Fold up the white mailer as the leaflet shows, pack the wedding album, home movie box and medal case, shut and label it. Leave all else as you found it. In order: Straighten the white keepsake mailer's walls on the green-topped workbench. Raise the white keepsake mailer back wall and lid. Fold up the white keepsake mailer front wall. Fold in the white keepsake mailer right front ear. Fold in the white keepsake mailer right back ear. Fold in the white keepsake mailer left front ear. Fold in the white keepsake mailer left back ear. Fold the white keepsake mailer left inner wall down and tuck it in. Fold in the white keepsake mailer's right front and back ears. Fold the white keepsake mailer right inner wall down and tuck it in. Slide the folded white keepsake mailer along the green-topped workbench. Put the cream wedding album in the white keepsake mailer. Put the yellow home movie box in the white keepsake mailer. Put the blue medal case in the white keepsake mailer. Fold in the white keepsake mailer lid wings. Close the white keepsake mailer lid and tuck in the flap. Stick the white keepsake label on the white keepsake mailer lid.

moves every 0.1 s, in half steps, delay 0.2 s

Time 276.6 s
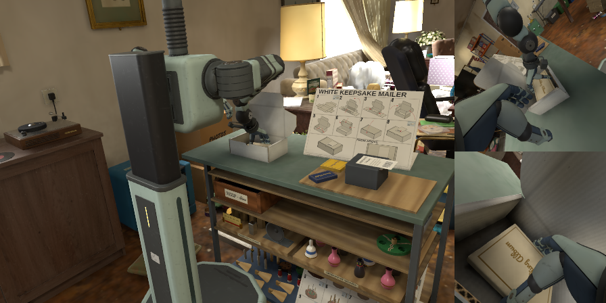C520 R522633618500600500569500573080t514480599i517590604m503588606r489588603e535537563 L484599642508600496412509547064t512499605i517422605m503422605r489422602e399523638

hold
R499510496
hold
hold
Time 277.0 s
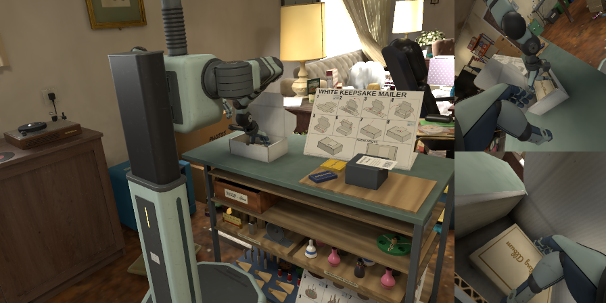C520 R523634618501600501569499572080t514480599i517590603m503588606r489588603e534539563 L483598642508600496412509547064t512499605i517422605m503422605r489422602e399523638

R500504497
R500500497
hold
Rt495515504i499483504m502488502r502492502
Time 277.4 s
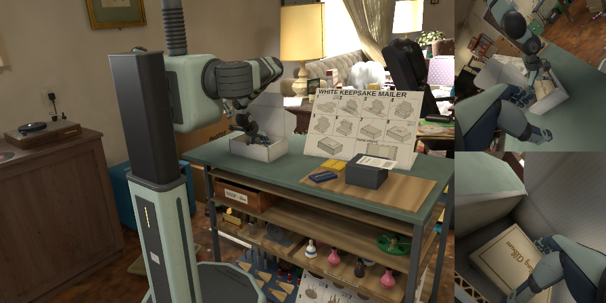C520 R523634618501600501569498572080t514480599i517590603m503588605r489588603e534539563 L484599642508600496412509547064t512499605i517422605m503422605r489422602e400523638

hold
hold
Rt499509504i499492503m501494501r501496501
Rt501500500i499500500m499500500r499500500
Rt500500499i500500499
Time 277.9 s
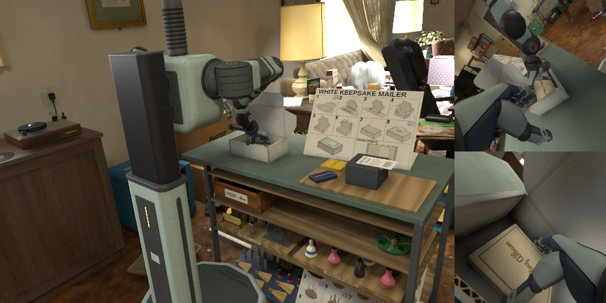C520 R523634618501600501569499572080t514480599i517591603m504588606r490588603e534539563 L484599642508600496412509547064t512499605i517422605m503422605r489422602e399523638

Ri500501499m500501499r500501499
Rt499500500i501504498m500502499r500502499
Rt502499500i501505498m500503499r500503499
Rt499496497i500508495m500507496r500506497
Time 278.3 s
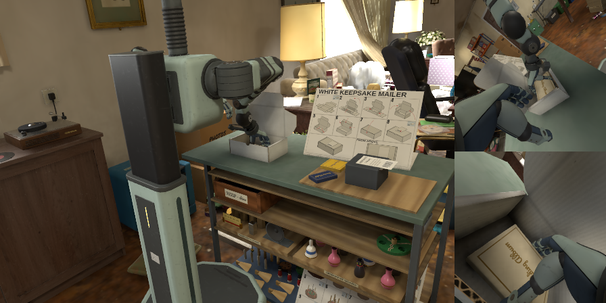C520 R522634618500600501569499572080t515478597i517591603m503588605r489589603e534539563 L484599642508600496412509547064t512499605i517422605m503422605r489422602e399523638

Rt496498498i500507494m500511494r500507496
Rt498501499i500504496m501512493r500507495
Rt499502501m501512494
Rt500500499i501501500m500509496r500503498
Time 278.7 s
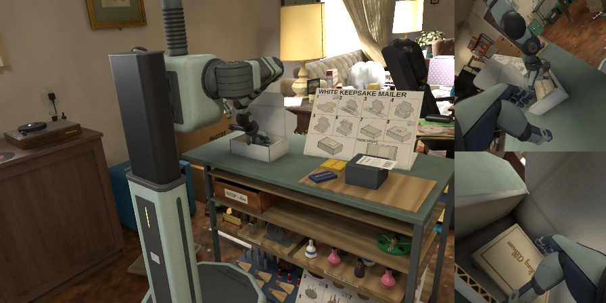C520 R522635618500600500569500572080t513477597i517598600m503593602r489596599e535539563 L484599642508600496412509547064t512499605i517422605m503422605r489422602e399523638

Rt500501500i500501499m499504499
R500498497t500504501i500497501m499499501
Rt500510504i500494503m500496502
R500486497t501514505i500492504m500494502
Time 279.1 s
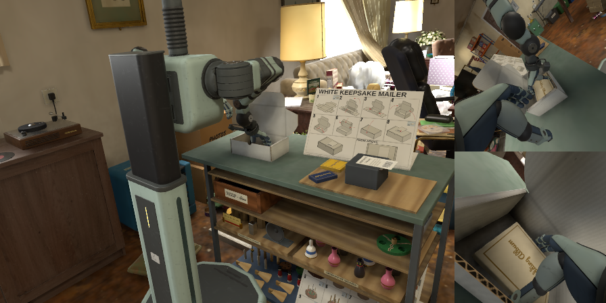C520 R522635618500600500569501572080t513481598i518599598m504600599r489599596e535539563 L484599642508600496412509547064t512499605i517422605m503422605r489422602e399523638

R500466497t500495499i500502500m500501500
R499440496t501492497m500503499e511464498
R499420496t500491496m500503499e515450489
R493412490t500497498e510444491
